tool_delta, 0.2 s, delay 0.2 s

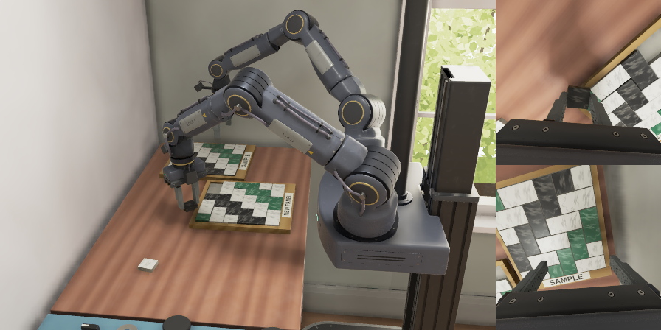R -102 753 1817, 0 100 0, 29 0 96, 110. L -184 797 1374, 6 100 -1, 83 -4 55, 38. Base. Camera 864, -1 44 90, 100 2 0

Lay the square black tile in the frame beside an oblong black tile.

L568594505496498557490 B500500500
